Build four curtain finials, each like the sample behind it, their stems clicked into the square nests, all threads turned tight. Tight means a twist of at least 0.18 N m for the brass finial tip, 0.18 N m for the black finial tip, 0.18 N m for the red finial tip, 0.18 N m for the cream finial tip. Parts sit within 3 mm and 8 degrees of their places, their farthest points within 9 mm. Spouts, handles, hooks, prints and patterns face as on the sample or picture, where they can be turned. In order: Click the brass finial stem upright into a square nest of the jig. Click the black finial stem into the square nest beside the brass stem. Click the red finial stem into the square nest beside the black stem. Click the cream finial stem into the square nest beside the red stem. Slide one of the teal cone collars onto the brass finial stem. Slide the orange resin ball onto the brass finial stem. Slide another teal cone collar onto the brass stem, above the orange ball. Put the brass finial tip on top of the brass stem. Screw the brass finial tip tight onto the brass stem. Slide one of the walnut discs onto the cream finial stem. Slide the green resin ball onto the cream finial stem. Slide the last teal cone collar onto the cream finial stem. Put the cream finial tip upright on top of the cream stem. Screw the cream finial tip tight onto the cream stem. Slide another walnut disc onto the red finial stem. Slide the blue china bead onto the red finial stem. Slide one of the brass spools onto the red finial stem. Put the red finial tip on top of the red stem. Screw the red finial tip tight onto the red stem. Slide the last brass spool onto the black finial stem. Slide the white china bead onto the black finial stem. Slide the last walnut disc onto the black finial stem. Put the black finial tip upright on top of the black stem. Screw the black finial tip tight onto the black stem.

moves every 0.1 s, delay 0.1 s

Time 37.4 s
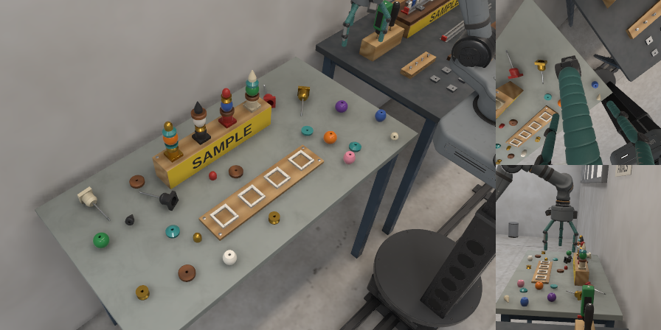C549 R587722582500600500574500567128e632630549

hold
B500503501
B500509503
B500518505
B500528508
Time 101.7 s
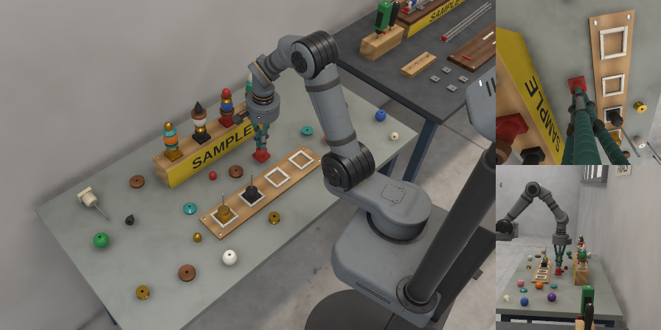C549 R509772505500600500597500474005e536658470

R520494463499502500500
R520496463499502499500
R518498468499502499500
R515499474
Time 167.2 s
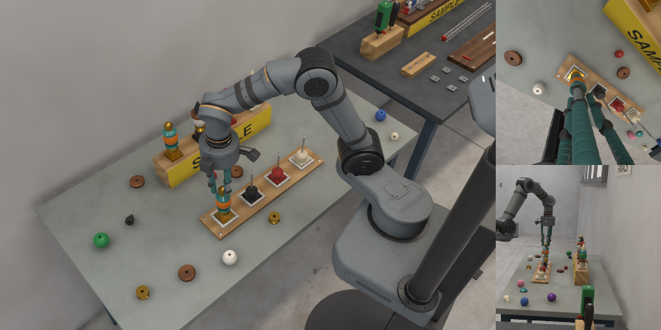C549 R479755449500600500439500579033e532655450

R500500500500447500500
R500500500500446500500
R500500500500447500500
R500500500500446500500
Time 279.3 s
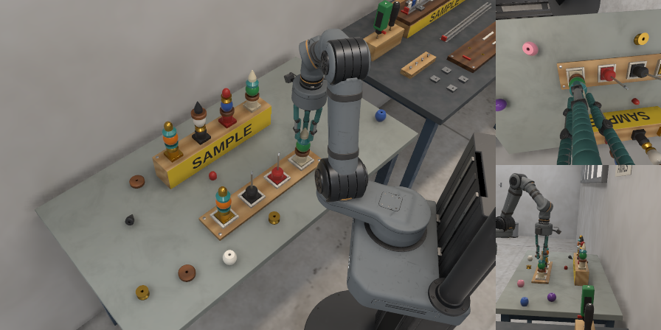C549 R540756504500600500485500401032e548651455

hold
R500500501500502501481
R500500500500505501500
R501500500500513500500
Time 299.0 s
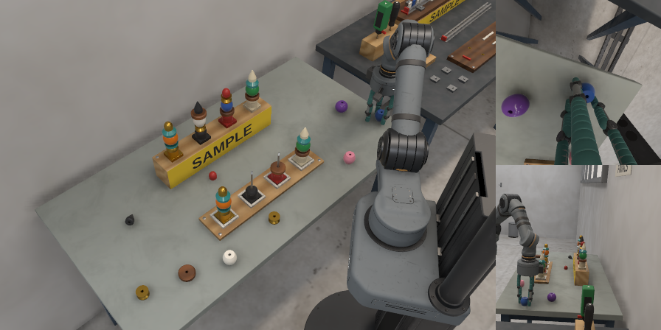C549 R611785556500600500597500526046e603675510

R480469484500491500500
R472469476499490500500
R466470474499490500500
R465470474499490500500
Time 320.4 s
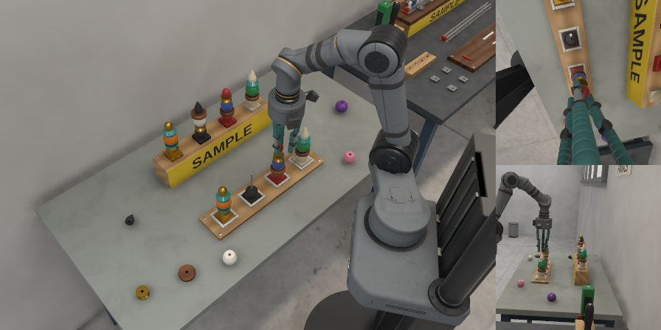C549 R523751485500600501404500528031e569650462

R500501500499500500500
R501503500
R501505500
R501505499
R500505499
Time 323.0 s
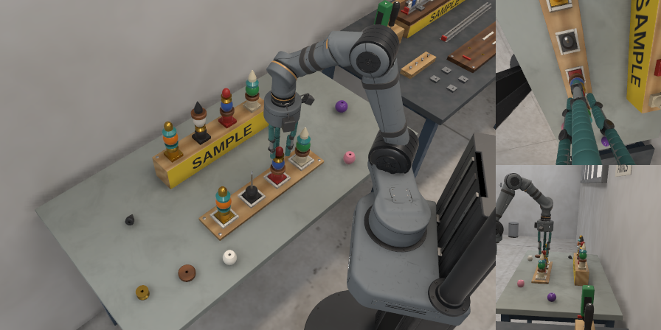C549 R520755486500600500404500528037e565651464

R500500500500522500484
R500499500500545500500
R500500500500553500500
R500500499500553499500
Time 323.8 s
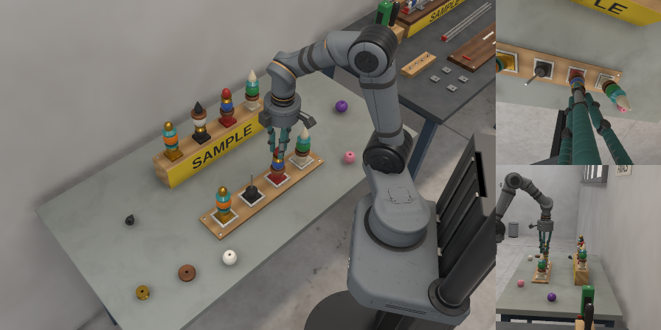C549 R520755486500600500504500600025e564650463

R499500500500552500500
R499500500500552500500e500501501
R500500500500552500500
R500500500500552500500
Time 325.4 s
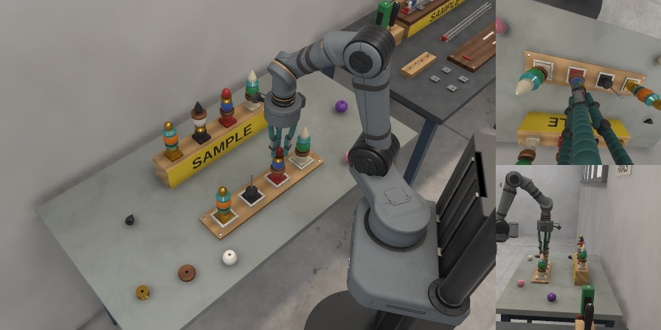C549 R520755486500600500493500400025e561648459

R500500500500530500500
Re501500503
hold
R500500500499500500500
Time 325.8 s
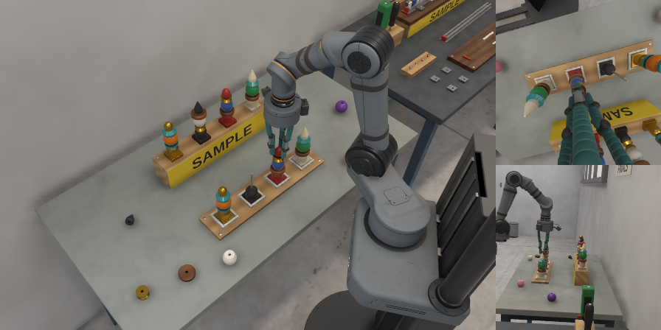C549 R520755486500600500467500406025e561648459

hold
R499500500500500500500
hold
R500500500
R500500500500498500510
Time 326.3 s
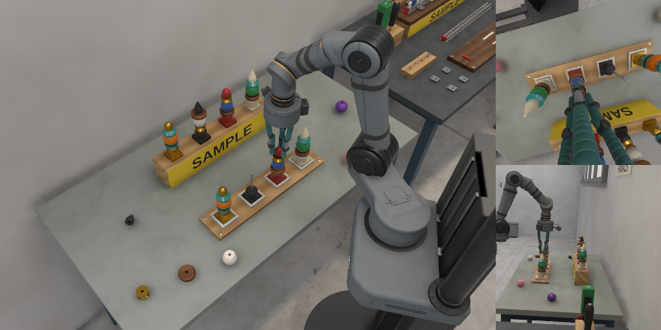C549 R520755486500600500466500406025e561648459

R500500500500488500508
R500500500500475500500
R500500500500462500500
R500500500500452500500
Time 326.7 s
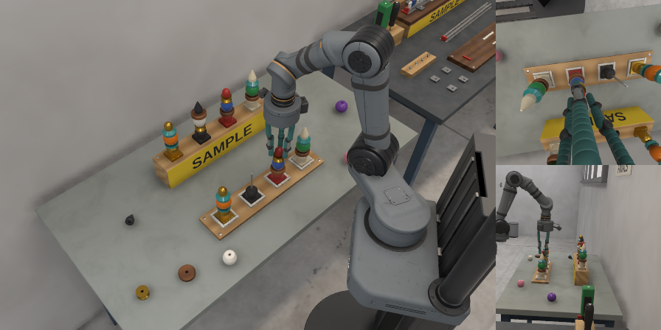C549 R520755486500600500492500400033e561648460

R500500500499447500500
R500500500499447500500
R500500500500447501500
R500500500500446501500
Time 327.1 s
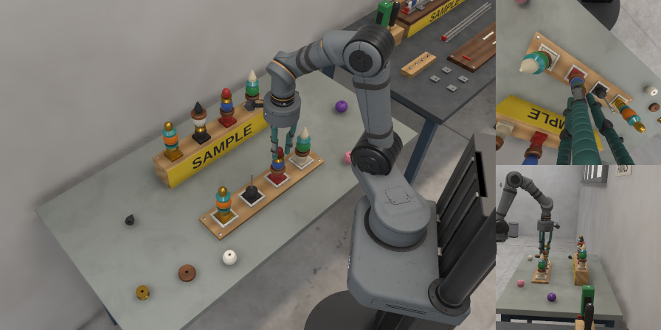C549 R520755486500600500566500424033e562648461

R500500500500446500500
R500500500500447500500
R500500500500447500500
R500500500500446501500
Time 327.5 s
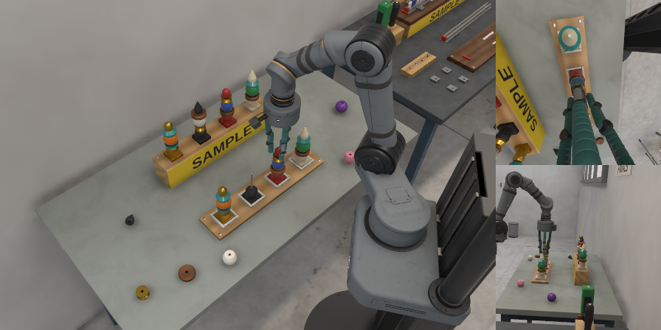C549 R520755486500600500600500496033e562649462

R501500500500447501500e505503504
R500500500500447500500
R500500500500446500500
R500500500500446500500
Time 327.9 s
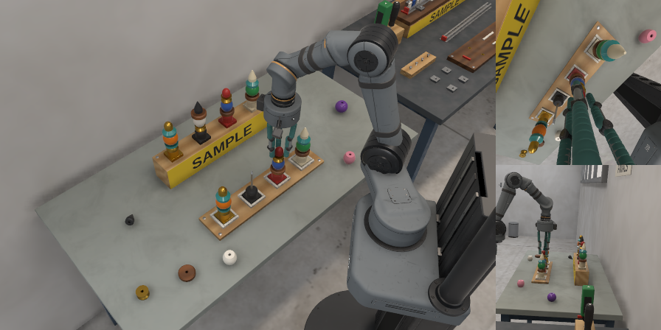C549 R520755486500600500578500562033e564650463

R500500500500447500500
R500500500500447500500
R500500501500446500500
R500500500500446500500
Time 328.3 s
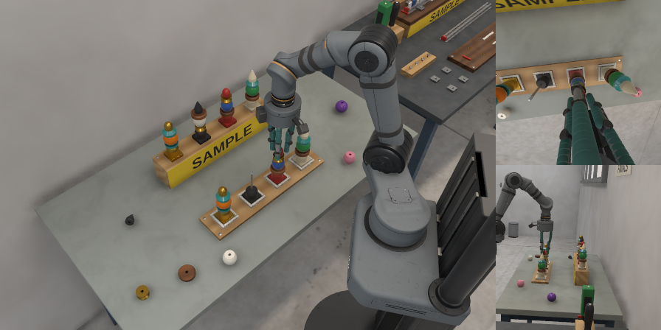C549 R520755486500600500499500600033e564650463

R500500500500447500500
R500500500500447500500
R500500500500447500500
R500500500500447500500
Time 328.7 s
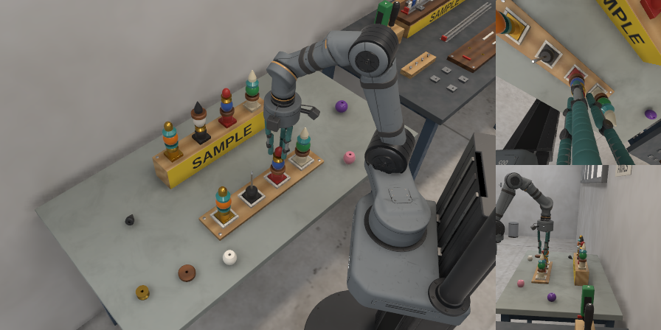C549 R520755486500600500434500575033e564650463

R500500500500446500500
R500500500500446500500
R500500500500447500500
R500500500500451500500
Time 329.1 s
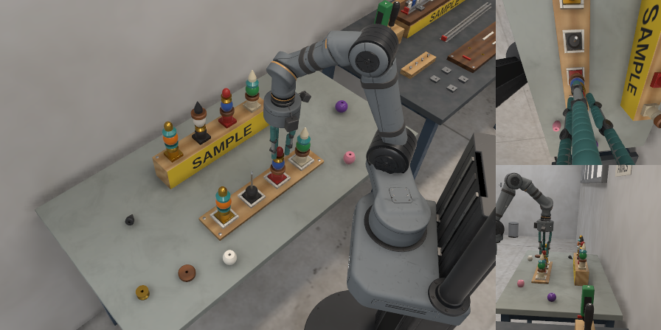C549 R520755486500600500400500503033e565650464

R500500500500469500500
R500500500500489500500
hold
hold
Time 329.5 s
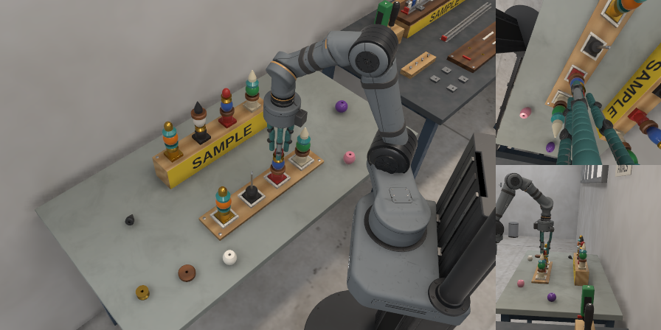C549 R520755486500600500410500457033e565651464

R500500500500513500488e504502501
R500500500500526500500
R501500500500539500500
R499500500500549500500
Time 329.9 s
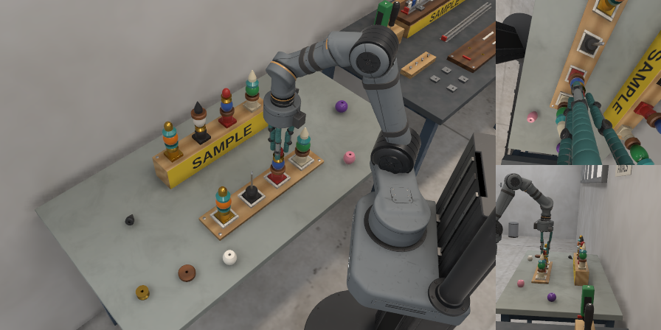C549 R520755486500600500402500482025e565651464

R499500500500553500500
R499500500500553500500
R499500500500554500494
R500500500500554500500
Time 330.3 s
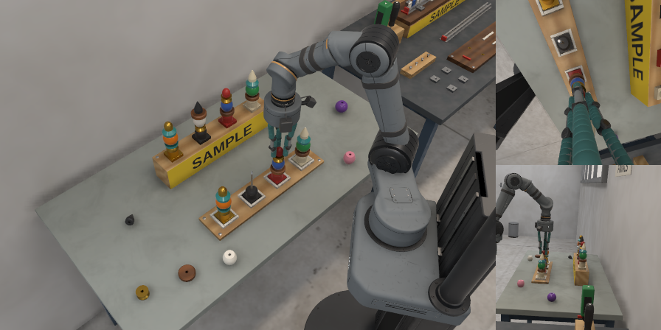C549 R520755486500600500418500557025e565650464

R500500500500554500500
R500500500500553500500
R500500500500554500500
R500500500500554499500
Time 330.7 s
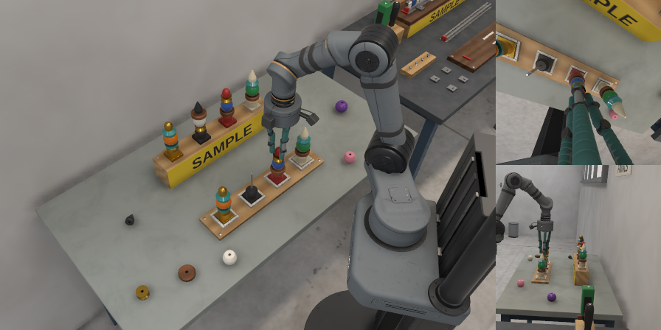C549 R520755486500600500486500599025e564650463

R499500500500553499500
R500500500500553500500e501501501
R500500500500554500500
R500500500500554500500
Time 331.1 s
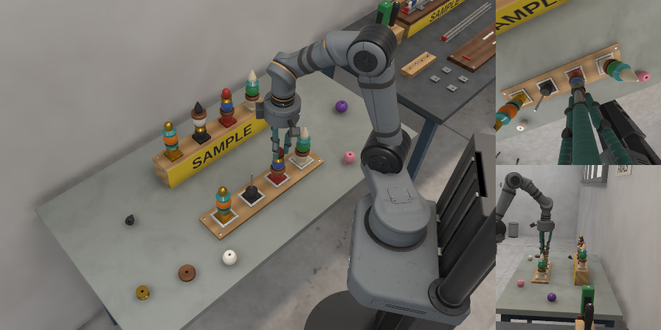C549 R520755486500600500562500579025e564650463

R499500500500553500500
R499500500500553500500
R499500500500553500500
R499500500500554500500
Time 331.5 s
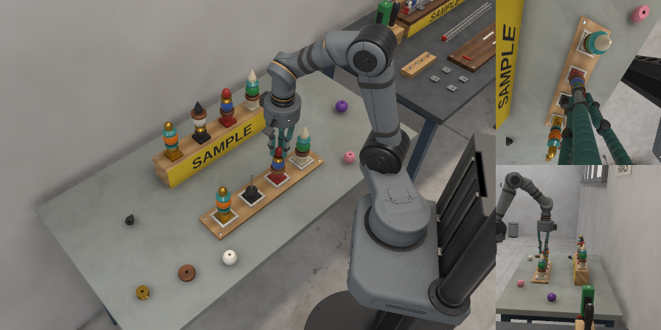C549 R520755486500600500600500510025e563649462

R499500500500554500500
R499500500500554500500
R499500500500553500500
R499500500500553500500e500500499
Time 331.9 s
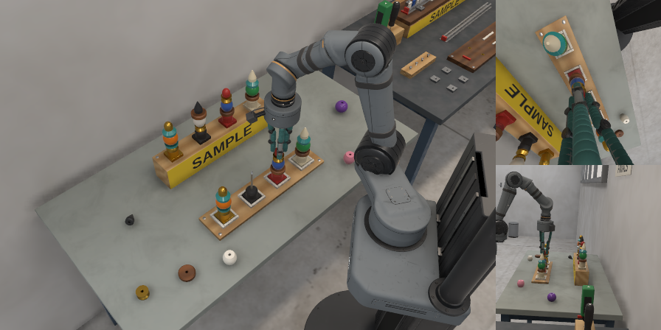C549 R520755486500600500575500434025e562648461

R499500500500553500500
R499500500499554500500
R499500500500554500500
R499500500500550500500
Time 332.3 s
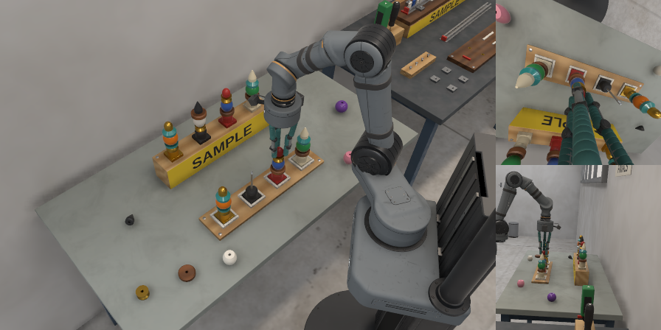C549 R520755486500600500503500400025e561648460

R499500500500531500500
R499500500500511500500
hold
hold
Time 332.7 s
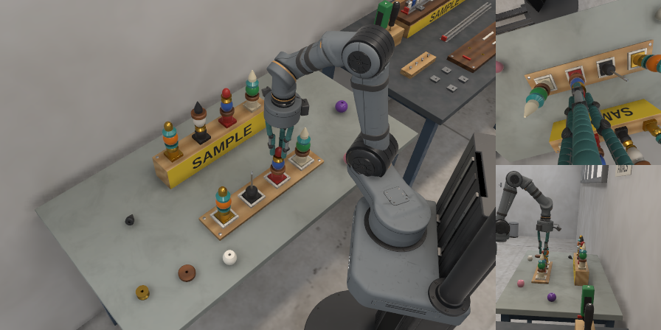C549 R520755486500600500466500406025e560648459

R499500500500487500510
R499500500500473500506
R500500500500461500500
R501500500500452500500
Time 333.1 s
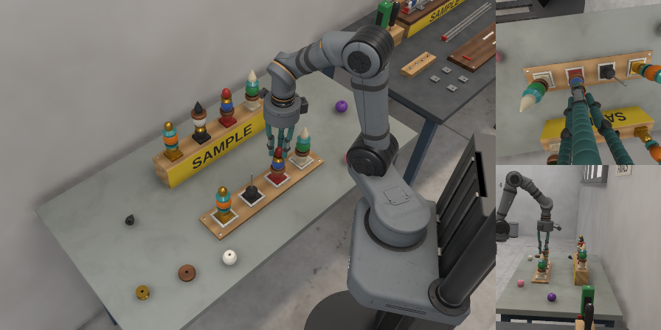C549 R520755486500600500493500400031e561648460

R501500500500448500500
R500500500500447500500
R500500500499446500500
R500500500499446501500e505503505
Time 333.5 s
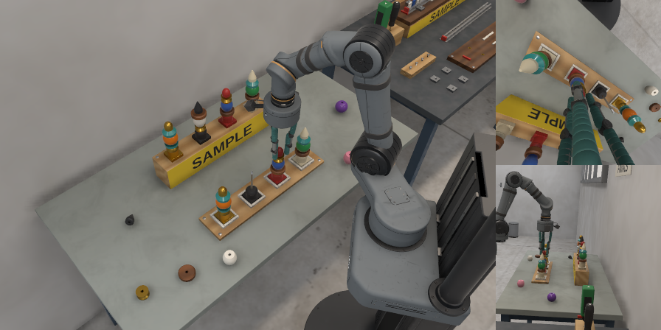C549 R520755486500600500565500424031e561649461

R500500500500446501500
R501500500500447500500
R500500500500447500500
R499500500500447500500
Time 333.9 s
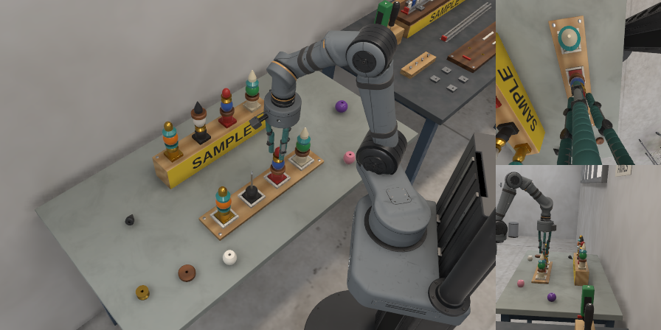C549 R520755486500600500599500486031e563649462

R500500501500446501500
R501500500500446500500
R500500500500446500500
R499500500500447500500
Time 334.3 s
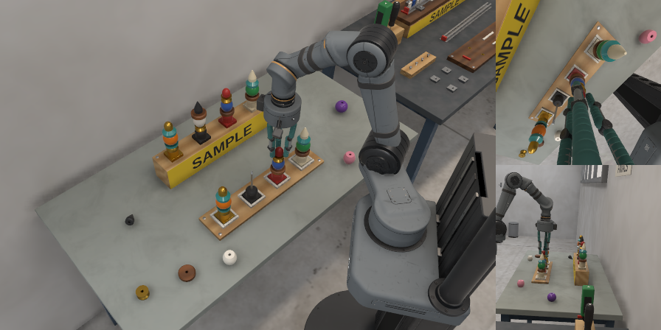C549 R520755486500600500572500570031e564650462

R500500500500447500500
R501500500500446500500
R500500500500446500500
R500500500500447500500
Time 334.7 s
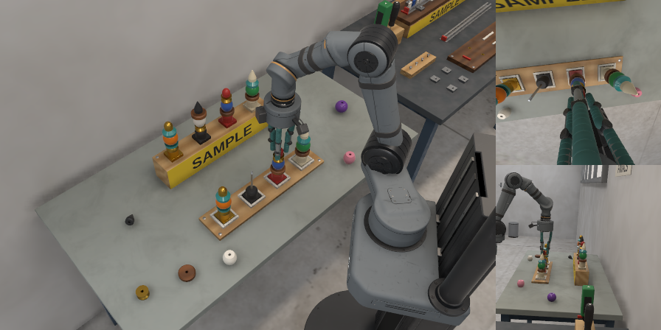C549 R520755486500600500498500600031e564650463

R500500500500447500500
R500500500500446500500
R500500500500447500500
R500500500500446500500
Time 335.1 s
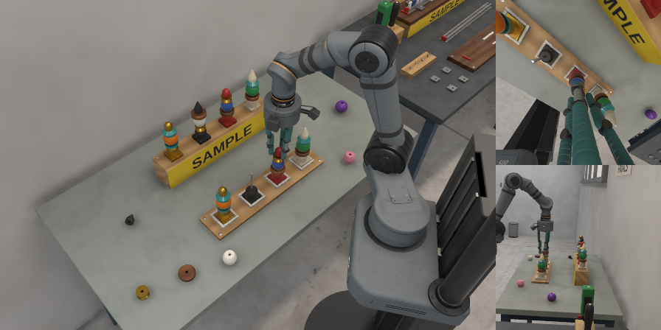C549 R520755486500600500426500568031e564650463

R500500500500447500500
R500500500500447500500
R500500500500447500500
R500500500500450500500
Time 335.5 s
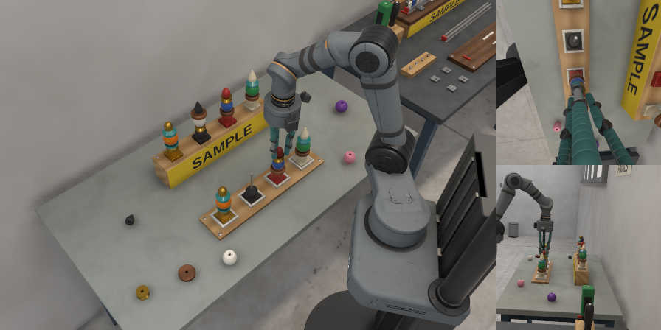C549 R520755486500600500400500494031e565651463

R500500500500469500500
R500500500500489500500
hold
hold
